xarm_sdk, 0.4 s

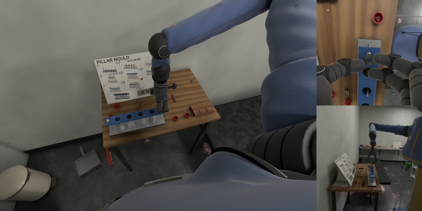R 544 -215 151, 1 1 -100, -99 14 -1, 9, tips 0 -19 159, 15 17 161, -15 8 159. Head -22 53. Camera 125 -35 782, 55 -22 -81, -38 -92 0
arm.set_servo_cartesian([544.0, -214.7, 151.3, -179.4, 0.6, -98.2])
arm.set_gripper_position(51)
arm.move_thumb(0.0, -19.2, 159.0)
arm.move_index(15.2, 16.6, 161.0)
arm.move_middle(-15.2, 8.3, 159.1)
head.move(-22.4, 53.4)

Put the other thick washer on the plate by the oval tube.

arm.set_servo_cartesian([544.5, -213.8, 141.6, -179.4, 0.6, -98.2])
arm.set_gripper_position(0)
arm.move_thumb(0.0, -16.7, 157.7)
arm.move_index(15.2, 11.1, 158.2)
arm.move_middle(-15.2, 8.4, 159.6)
